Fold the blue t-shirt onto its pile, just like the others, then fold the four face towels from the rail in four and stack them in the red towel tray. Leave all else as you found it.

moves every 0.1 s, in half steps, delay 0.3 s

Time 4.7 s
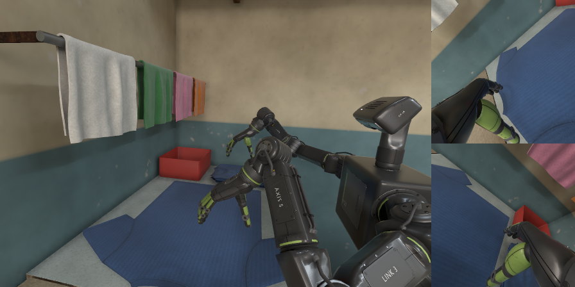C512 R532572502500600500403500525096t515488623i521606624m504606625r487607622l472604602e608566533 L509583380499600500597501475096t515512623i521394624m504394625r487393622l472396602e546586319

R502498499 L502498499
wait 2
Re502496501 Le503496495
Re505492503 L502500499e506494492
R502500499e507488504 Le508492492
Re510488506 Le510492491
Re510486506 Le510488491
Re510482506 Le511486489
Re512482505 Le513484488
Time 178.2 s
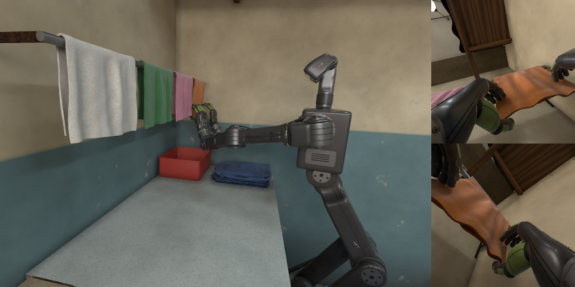C512 R479524613418461543538408489043t515517625i521575625m504574625r487575622l473579610e583560587 L469525569431464563463592513044t515484625i521425626m504425625r487425622l472422609e524545476

Rt500505500i500495500m500495500r500495500l500496500 Lt500495500i500506500m500505500r500506500l500504500
Rt500505500i500495500m500495500r500495500l500496500 Lt500495500i500506500m500505500r500505500l500505500
Rt500505500i500495500m500495500r500495500l500496500 Lt499494500i500506500m500505500r500506500l500505500
Rt500506500i500495500m500495500r500495500l500496500 Lt499494500i500506500m500505500r500506500l500505500
Rt500506500i500495500m500494500r500495500l500495500 Lt500494500i500506500m500505500r500506500l500505500
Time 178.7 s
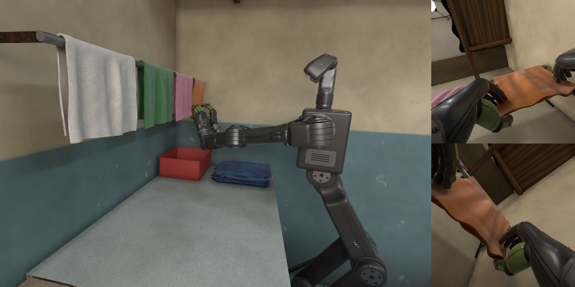C512 R478524613418461543538408488029t515523625i521568625m504567626r487568622l472573610e583560587 L469525569431464563463592513030t516478625i521433626m504433625r487434622l472428609e524545476

Rt500506500i500495500m500494500r500495500l500495500 Lt500494500i500506500m500505500r500506500l500505500
Rt500506500i500495500m500494500r500495500l500494500 Lt500494500i500506500m500505500r500506500l500506500
Rt500506500i500495500m500494500r500494500l500494500 Lt500494500i500506500m500505500r500506500l500506500
Rt500506500i500494500m500494500r500494500l500494500 Lt500494500i500507500m500505500r500506500l500506500
Rt500506500i500494500m500494500r500494500l500494500 Lt500494500i500507499m500506500r500506500l500506500
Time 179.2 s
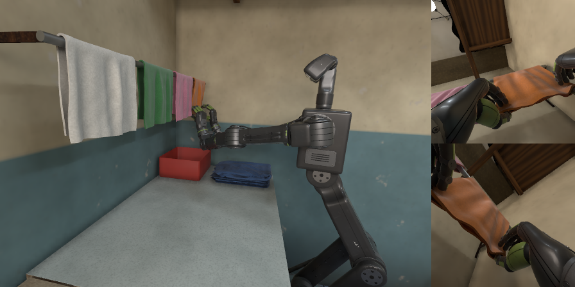C512 R478524613418461543538408489012t515532625i521560626m504559626r487560622l472566610e583560587 L469525569431464563463592513012t515469625i521442626m504440626r487443622l472436609e524545476

Rt500506500i500494500m500494500r500494500l500494500 Lt500493499i500507498m500506499r500506499l500506500
Rt500508499i500493499m500494499r500494500l500494500 Lt500491499m500506500l501506500
Rt500509499i500493498r500495500l501494500 Lt500495499i500504499m500506500l501506500
Rt501519493i499489496m501494496l501494500 Lt501482494i499511496m500504498
Rt503533485i497482492m501490494 Lt503468486i498519492m501508495
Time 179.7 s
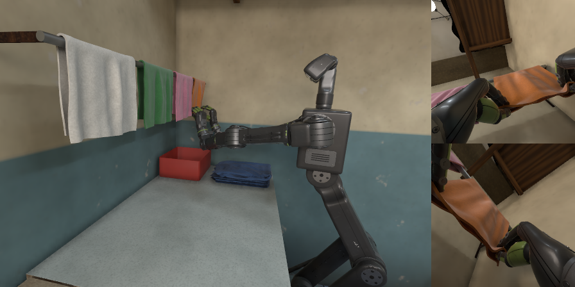C512 R478524613418461543538408489001t515537626i522554627m504551627r487551622l472556610e583560587 L469525569431464563463592513001t515464626i521447626m504448626r487452622l472446610e524545476

Rt505542477i496476489m501486493 Lt505457478i497525488m501510493
hold
Ri493480490m501487493
Ri495479490
Rt506539479
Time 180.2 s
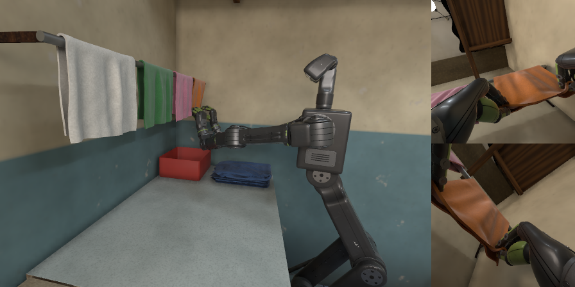C512 R478524613418461543538408489000t515540625i524551626m506550626r487547622l473550610e583560587 L469525569431464563463592513000t515462626i521447626m503450626r487453621l473451610e524545476

Rt506540479i496478489m502487493
hold
hold
hold
hold
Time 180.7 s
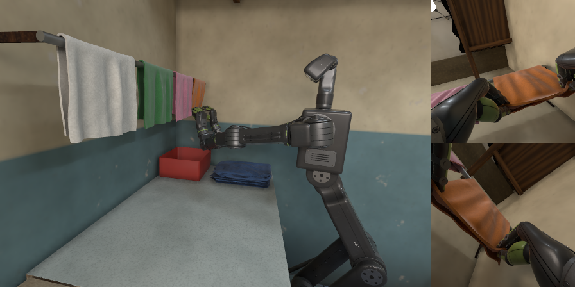C512 R478524613418461543538408489000t513541625i522552626m503550626r487547622l473549610e583560587 L469525569431464563463592513000t515461625i521446627m503450626r487453621l473451610e524545476

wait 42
B497503497
B488509490
B476518481
B465526472
B458532466
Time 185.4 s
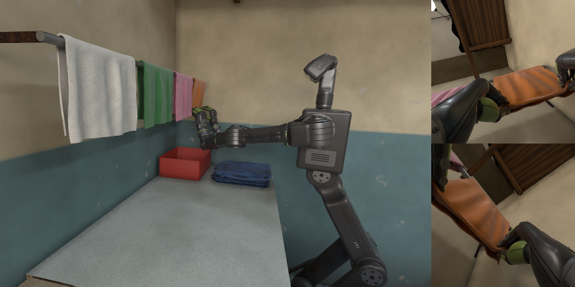C512 R480525613419462544537408488000t513541625i522552626m504550627r487547622l473549610e586560585 L470526569432464564464592513000t515461625i521446627m503450626r487453621l473451610e525545474

B454535463
B454536463
B458533465
Ri497477489 B465527470
B474520478
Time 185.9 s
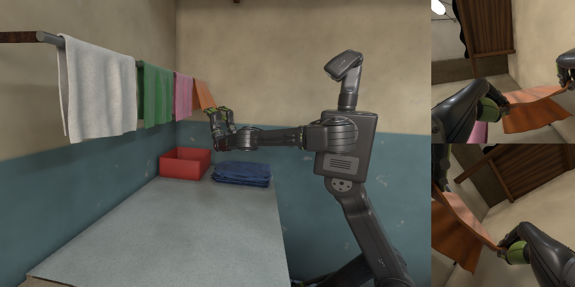C512 R513523603425461554536408483000t513541625i522552626m504550627r487547622l473549610e612560564 L497524560441463572465592518000t515461625i521446627m503450626r487453621l473451610e538545461

B485512488
hold
hold
hold
hold
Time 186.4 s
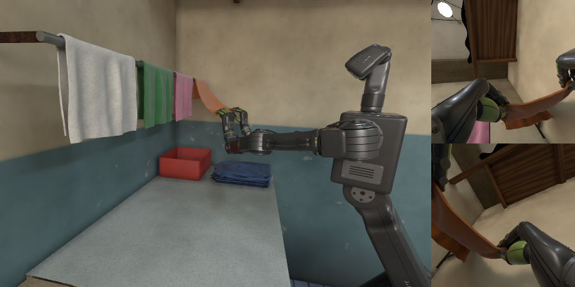C512 R528523596429461559534408481000t513541625i522552626m504550627r487547622l473549610e624560550 L509525555446463576467592520000t515461625i522446627m503450626r487453621l473451610e545546454

hold
L505492488502502499500
hold
L501498498500500500500
hold
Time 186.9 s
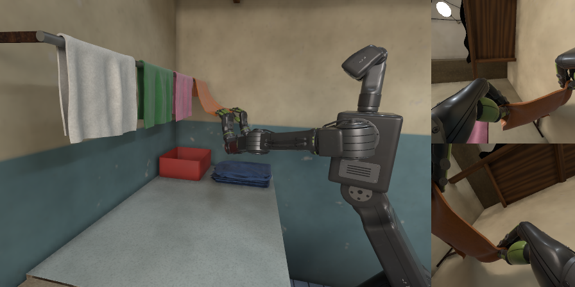C512 R528523597429461559535408481000t513541625i522552626m504550627r487547622l473549610e625560551 L509525556446463576467592521000t515461625i522446627m503450626r487453621l473451610e544545454

L501498496
L502496493
hold
hold
hold
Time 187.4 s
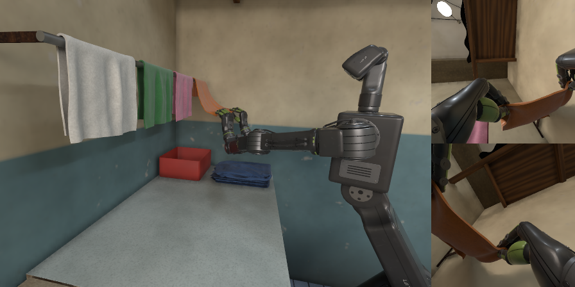C512 R527524598429461559534408481000t513541625i522552626m504550627r487547622l473549610e625560551 L509525556446464576467592521000t515461625i522446627m503450626r487453621l473451610e544546454

hold
hold
hold
hold
hold
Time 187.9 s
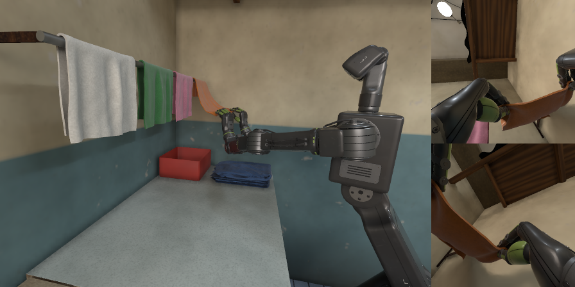C512 R527524598429461559534408481000t513541625i522552626m504550627r487547622l473549610e625560551 L509525556446463576467592521000t515461625i522446627m503450626r487453621l473451610e544545454

hold
hold
hold
hold
hold
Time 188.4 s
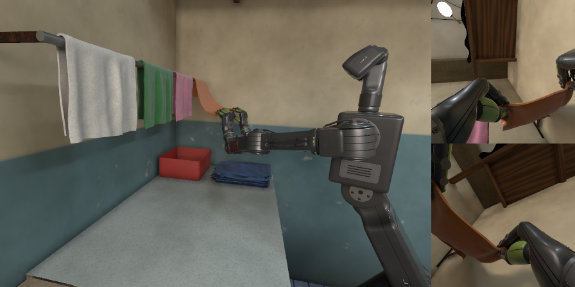C512 R527524597429461559534408481000t513541625i522552626m504550627r487547622l473549610e625560551 L509525556446463576467592521000t515461625i522446627m503450626r487453621l473451610e544545454

hold
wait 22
R505488497499498496500 L505488495499500496500
R509478495496498493500 L509478494496502493500
R517466493495496491500 L514464490494502491500e470488467
R520458489494494487500 L519456487491502488500
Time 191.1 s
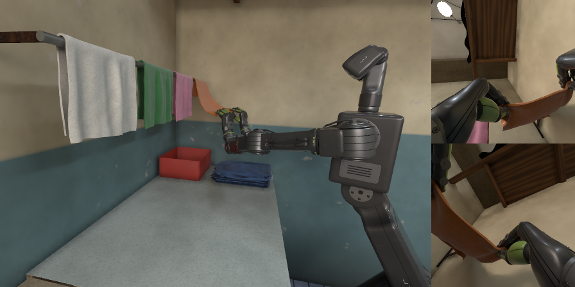C512 R527523597428462558533408482000t513541625i522552626m504550627r487547622l473549610e626560552 L509525556446464576468592520000t515461625i522446627m503450626r487453621l473451610e543545453

R524452489491492484500 L523450486490502486500
R526450489491492482500 L527446485490504484500
R528450488491492482500 L527448485489504482500
R529452486491492482500 L529450484489504482500
R531456485491492482500 L529454484490504484500e486474479
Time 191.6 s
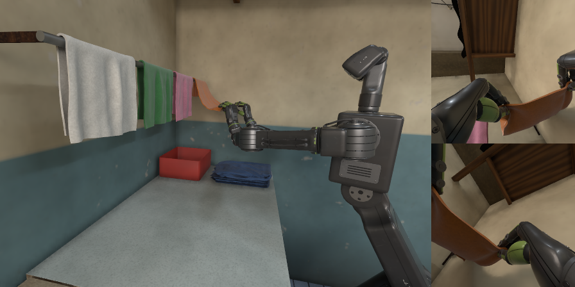C512 R533513596421476557522403490000t513541625i522552626m504550627r487547622l473549610e640558559 L514514554444478580480597513000t515461625i522446627m503450626r487453621l473451610e534539443

R531458485491492482500 L530456482490504484500e488468485
R531460485491492484500 L532460481489502482500
R533464483491490482500 L532468481487502483500
R537458484491492484500 L534460481490504484500
R535468484491492482500 L534470481489504482500
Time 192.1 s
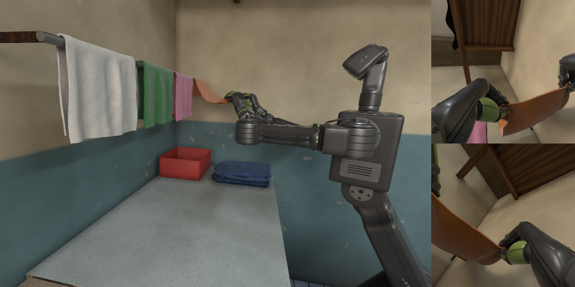C512 R540504593414496552505400500000t513542625i521552626m504550627r487547622l473549610e653553564 L522504551444496583497600502000t514461625i522447627m503450626r487453621l473451610e530532437

R535472482489494482500 L536472478487502483500
R537474482487498483500 L536474478487502483500e501464498
R538476479487500481500 L539476477487502483500
R541476477487502481500 L541476475487500483500
R543478474487502483500 L540478473487500483500
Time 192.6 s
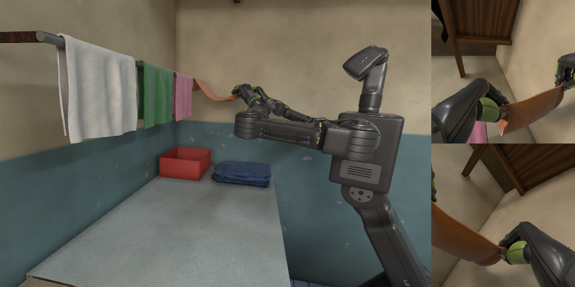C512 R550496589413515546488401509000t513542625i521552626m504550627r487547622l473549610e667539567 L532496546447514583513599491000t514461625i522447627m503450626r487453621l473451610e529524434

R542478472485500483500 L542478472487502483500e506464500
R544480472485500481500 L546482469485502481500e510452499
R546482469487500481500 L546482469487500483500t506460479e510454499
R544486470487500483500 L544488470488500485500e511468503
R538488473488500487500 L538490473488500487500e509476504
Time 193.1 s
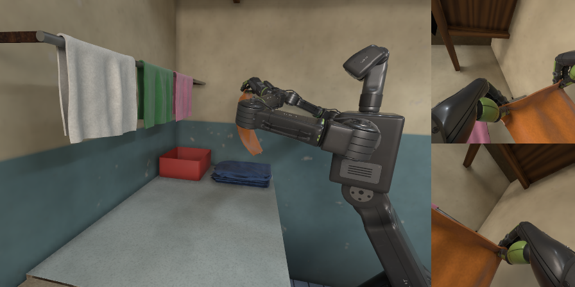C512 R561491583417535544472406521000t513542625i521552626m504550627r487547622l473549610e679527566 L544491540452533581529593479000t514461625i522447627m503450626r487453621l473451610e530514433

R529492478491500488500 L529494478491500488500
R521494484495500491500 L520494482494500491500
R510496489 L510496489
R503498495499500498500 L503496495
R501498496
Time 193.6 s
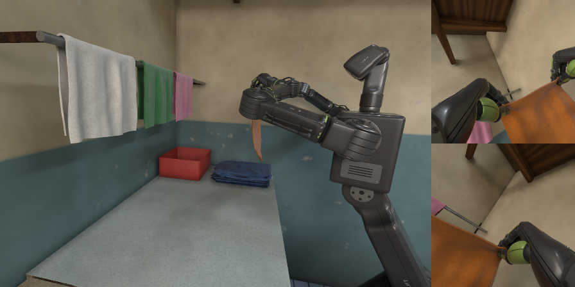C512 R571490577423549541460413529000t513542625i521552626m504551627r487547622l473549610e685522564 L553490534456546577539587470000t514461625i522447627m503450626r487453621l473451610e532508434

hold
hold
hold
hold
hold
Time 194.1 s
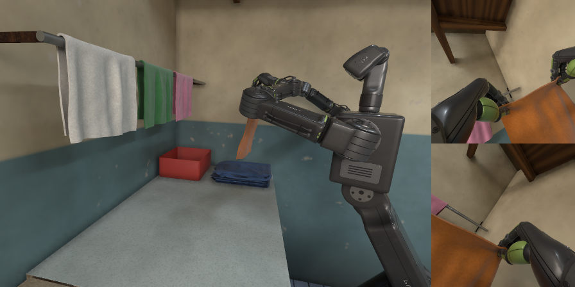C512 R571490577423550540460413530000t513542625i521552626m504551627r487547622l473549610e686522564 L553490534457547577540587470000t514461625i522447627m503450626r487453621l473451610e533508434

L501498496
hold
hold
R499498498 L499498496
hold
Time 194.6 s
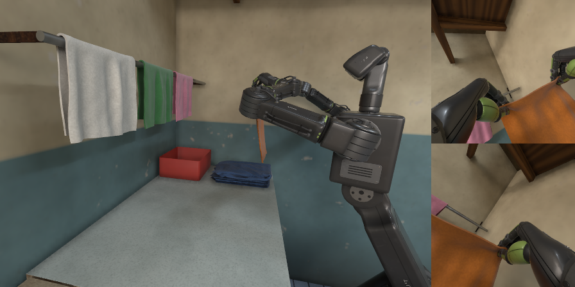C512 R571490577423550540460413530000t513542625i521552626m504551627r487547622l473549610e686522564 L554490534457547577540587470000t514461625i522447627m503450626r487453621l473451610e533508434

hold
hold
R501496496
hold
hold
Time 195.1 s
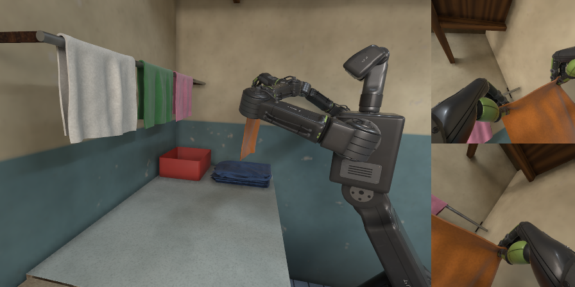C512 R571490577423550540460413530000t513542625i521552626m504551627r487547622l473549610e686522564 L553490534457547577540587470000t514461625i522447627m503450626r487453621l473451610e532508434

hold
hold
hold
hold
hold
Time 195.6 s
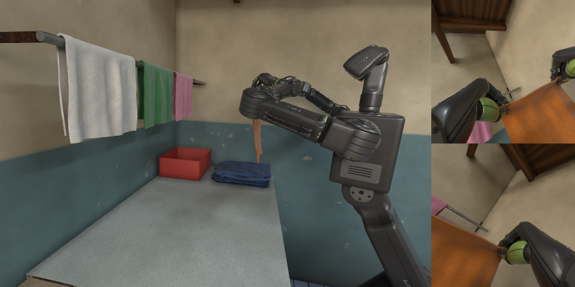C512 R571490577423550540460413530000t513542625i521552626m504551627r487547622l473549610e685522564 L553490534457547577540587470000t514461625i522447627m503450626r487453621l473451610e532508434

hold
hold
hold
hold
hold
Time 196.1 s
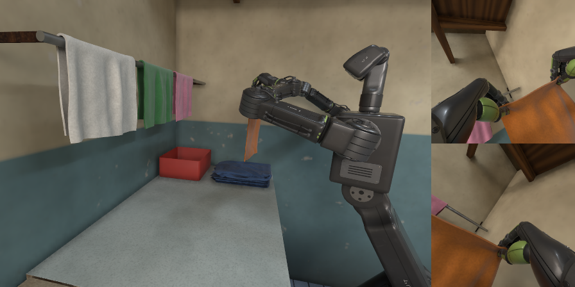C512 R571490577423550540460413530000t513542625i521552626m504551627r487547622l473549610e685522564 L553490534457547577540587470000t514461625i522447627m503450626r487453621l473451610e532508434

hold
hold
hold
hold
hold
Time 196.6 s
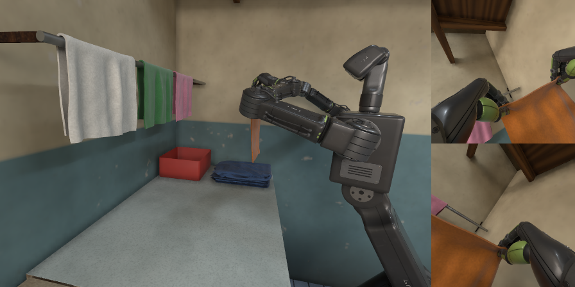C512 R571490577423550540460413530000t513542625i521552626m504551627r487547622l473549610e685522564 L553490534457547577540587470000t514461625i522447627m503450626r487453621l473451610e532508434

hold
hold
hold
hold
hold
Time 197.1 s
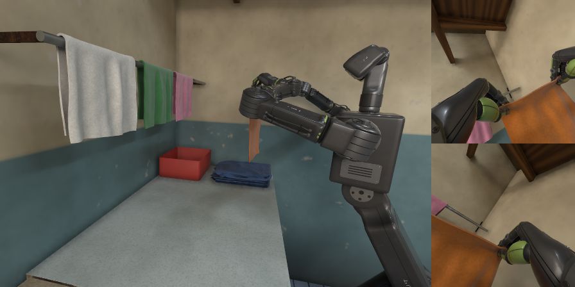C512 R571490577423550540460413530000t513542625i521552626m504551627r487547622l473549610e685522564 L553490534457547577540587470000t514461625i522447627m503450626r487453621l473451610e532508434

hold
hold
hold
hold
hold
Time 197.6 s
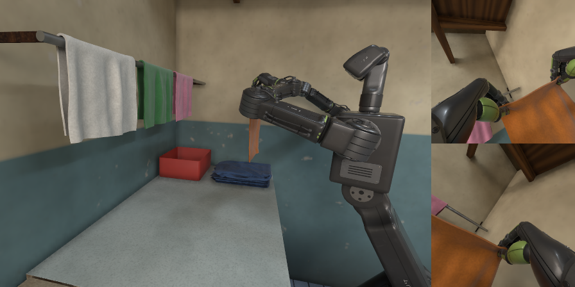C512 R571490577423550540460413530000t513542625i521552626m504551627r487547622l473549610e685522564 L553490534457547577540587470000t514461625i522447627m503450626r487453621l473451610e532508434

hold
hold
hold
hold
hold
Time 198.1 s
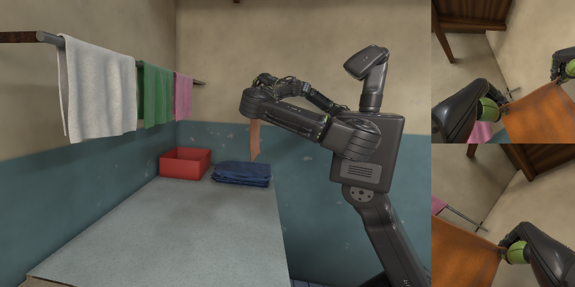C512 R571490577423550540460413530000t513542625i521552626m504551627r487547622l473549610e685522564 L553490534457547577540587470000t514461625i522447627m503450626r487453621l473451610e532508434

hold
hold
hold
hold
B499500505
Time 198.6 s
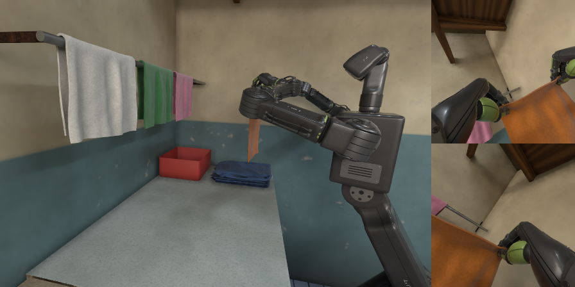C512 R571490577423550540460413530000t513542625i521552626m504551627r487547622l473549610e685522564 L553490534457547577540587470000t514461625i522447627m503450626r487453621l473451610e532508434

B498500518
B496501534
B495501549
B493501560
B492501566
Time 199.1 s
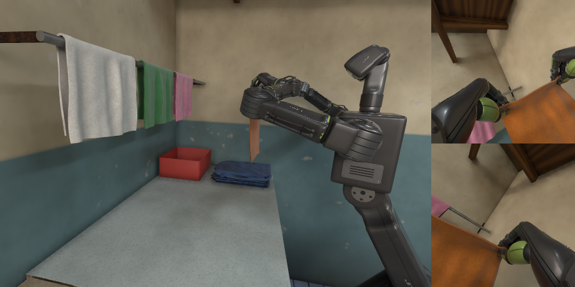C512 R565490573421550536458413528000t513542625i521552626m504551627r487547622l473549610e679522565 L549490529453547575541587472000t514461625i522447627m503450626r487453621l473451610e533508428

B492502566
B493501562
B494501553
B496501540
B498500523
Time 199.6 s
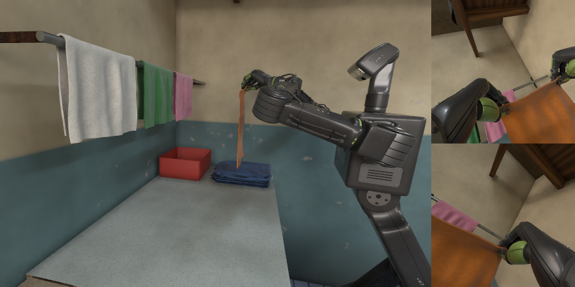C512 R538490548415550517453413517000t513542625i521552626m504551627r487547622l473549610e651522569 L533490501436546562547587483000t514461625i522447627m503450626r487453621l473451610e542508400

hold
L502498499
hold
hold
hold
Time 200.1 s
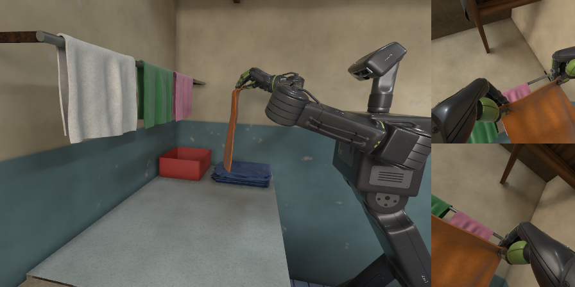C512 R530490539414550510452413513000t513542625i521552626m504551627r487547622l473549610e642522568 L529490493432547556548587486000t514461625i522447627m503450626r487453621l473451610e546508392

hold
hold
hold
hold
hold
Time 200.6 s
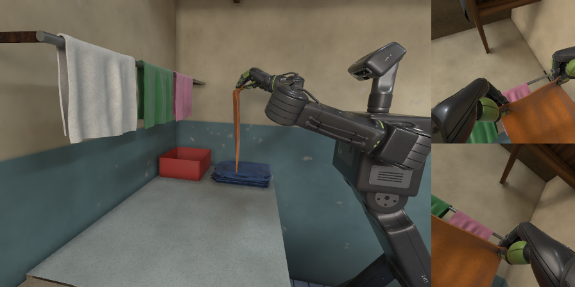C512 R530490539414550510452413513000t513542625i521552626m504551627r487547622l473549610e642522568 L529490492432547556548587486000t514461625i522447627m503450626r487453621l473451610e546508392

R497500488499498498500 L497500488499498498500
R493504481 L489506480497496497500
R488510472499496496500 L480510472497494495500
R482514465496494493500 L474514466497492495500
R479518462495492491500 L469518463496490493500
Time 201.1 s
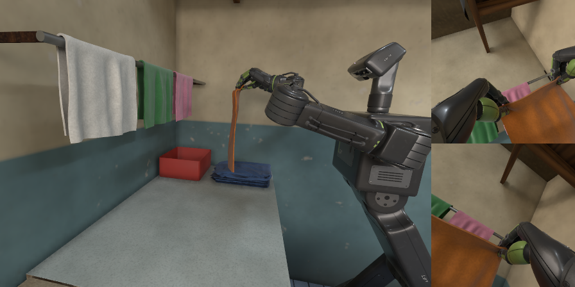C512 R529491538414550509451414513000t513542625i521552626m504551627r487547622l473549610e640522568 L528491491431548555549586486000t514461625i522447627m503450626r487453621l473451610e546508391

R477520461495492491500 L466520459494488491500e498504476
R477522459495492491500 L468522459494488491500e500500475
R477522459498492492500 L468522459494488491500
R477522459498492492500 L468522459494488491500
R477524459495492491500 L468524459494488491500
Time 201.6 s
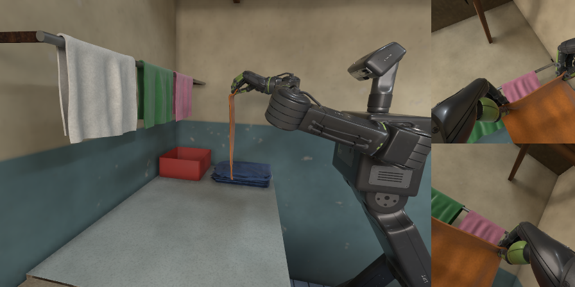C512 R523497528418557501443419513000t513542625i521552626m504551627r487547622l473549610e633521567 L519497481430555546556582487000t514461625i522447627m503450626r487453621l473451610e545510384

R477524459495492491500 L468524459494488491500
R477524461495492491500 L468524459494490491500
R475524461495494491500e468492488 L468524459495492491500
R475526459498498492500 L469526461495494491500
R477526459500502494500 L468526459496498493500e502514460
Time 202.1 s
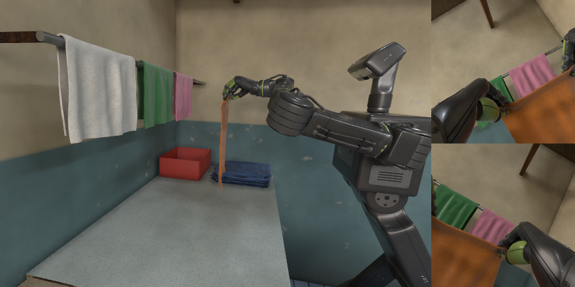C512 R517504517423564493436424511000t513542625i521553626m504551627r487547622l473549610e624521564 L510504470431563535564576489000t514461625i522447627m503450626r487453621l473451610e544513378

R477528459500502492500 L468528459498502492500e504516453
R475528459500504492500 L468530459498502492500
R475530459498504492500 L468530459498502492500
R473530462498504492500 L469530461498502492500
R473530462500504494500 L471530462498502492500
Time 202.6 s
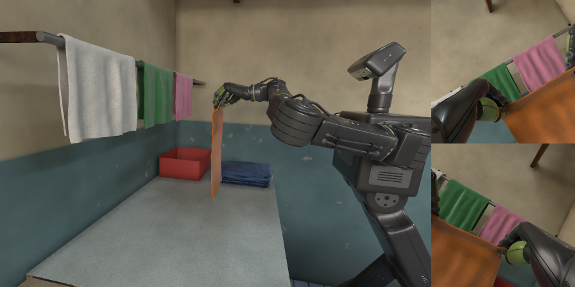C512 R509513506429570493430430512000t513542625i521552626m504551627r487547622l473549610e613520559 L501513460436570532570570487000t514461625i522447627m503450626r487453621l473451610e545517367

R478528464500502494500 L474528464498502494500
R482526470500502494500 L477526467498502494500
R485518475499502496500 L483520476
R490512484499502496500 L489514482499500498500
R498506492 L495506491499500498500
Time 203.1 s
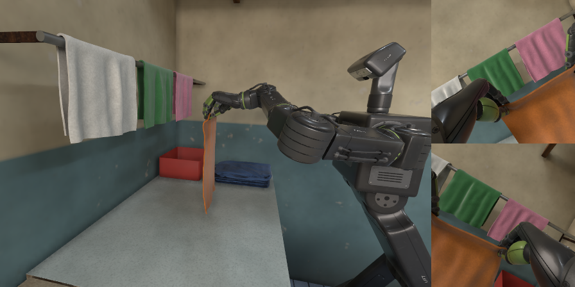C512 R502522497433574494426434515000t513542625i521552626m504551628r487547622l473549610e602522553 L493522451441574532574565485000t514461625i522447627m503450626r487453621l473451610e547523357

hold
hold
hold
R502498499
hold
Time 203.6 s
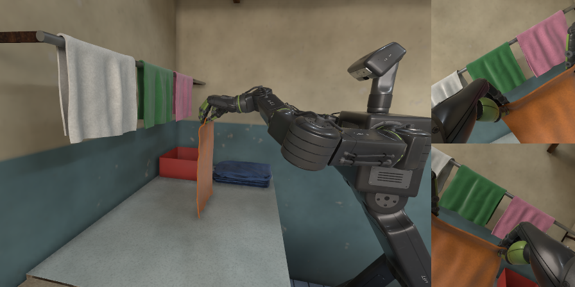C512 R501524494434575494425436516000t513542625i521552626m504551628r487547622l473549610e599522551 L491524448442575532575564485000t514461625i522447627m503450626r487453621l473451610e547525355

hold
R510502499499500498500 L510502497499500498500
R518506497e505496505 L517508495499500496500e503492497
R526514495498500494500 L523514494498500494500e504494491
R530518496498500492500 L531518494498502492500e503500495
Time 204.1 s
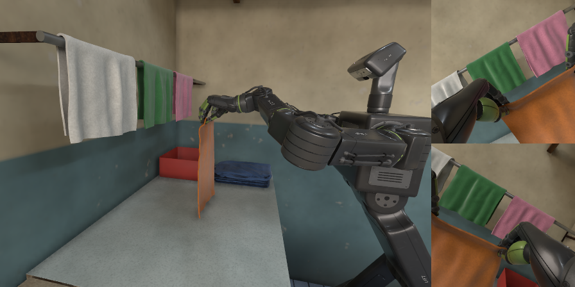C512 R501524494435576494425436516000t513542625i521552626m504551628r487547622l473549610e599522551 L491524448443576532575564484000t514461625i522447627m503450626r487453621l473451610e547525355

R534524495497500490500 L535524493497500490500
R537528492497500490500 L537526492497500490500
R537530492497500490500 L537528492497500490500
R536530495499500488500 L537530490497500488500
R535530493499500488500 L535532491497500488500
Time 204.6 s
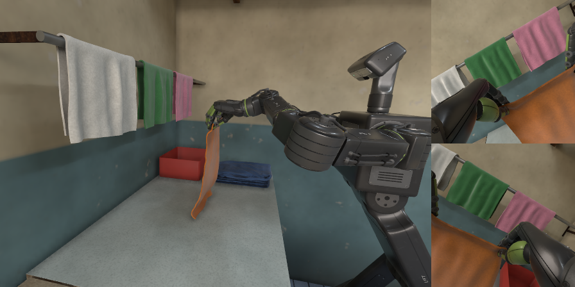C512 R510532493441580493420443517000t513542625i521553626m504551628r487547622l473549610e602523553 L500531446449580530580557483000t514461625i522447627m503450626r487453621l473451610e548525353

R535532493497500488500 L535532491497500488500
R535534493497500488500 L535532493497500488500
R533532493497500488500 L533532493497500488500
R533532493498500486500e508500506 L533534491496500486500
R533534493498500486500e508500506 L533534491496500486500
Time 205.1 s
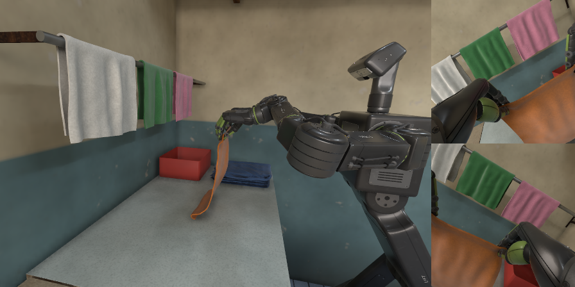C512 R518540491449585491415451518000t513543625i521553626m504551628r487547622l473549610e605525555 L509540445457585529585549482000t514461625i522447627m503450626r487453621l473451610e549527351

R533534493497500488500e507504504 L533534491497500488500
R533534493497500488500 L533534491497500488500
R533534493497500488500 L533534493497500488500e501504498
R533532493497500488500 L533532493497500488500
R533534493498500486500 L533532491496500486500
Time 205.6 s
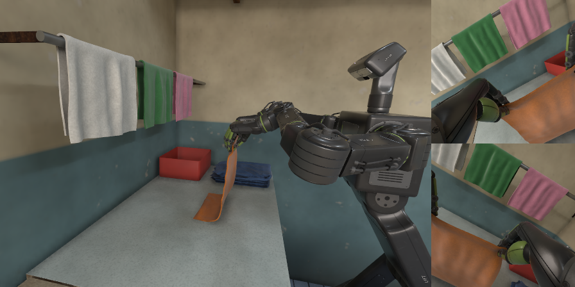C512 R527550489459591489410461519000t513543625i521553626m504551628r487547622l473549610e607526557 L518550443467591527590538481000t513461625i522447627m503450626r487453621l473451610e549531350

R533534491498498484500 L533534491496502485500
R533534491496500485500 L533534491496500486500
R533534493496500486500 L533534491496500486500
R533534493496500486500 L533534493496500485500
R531532494496500486500 L533534493496500486500
